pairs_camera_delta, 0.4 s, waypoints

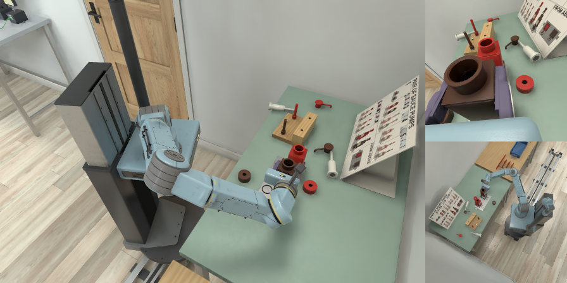R 274 95 946, 50 -53 68, 87 32 -38, 55. Base. Camera 925, -4 -70 -72

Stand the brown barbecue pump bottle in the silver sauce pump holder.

position x=+1 y=+10 z=+12 rotation rx=+0.0 ry=-0.1 rz=+0.0 grip=-10 | base forward=+0 left=+0 turn_left=+0.0
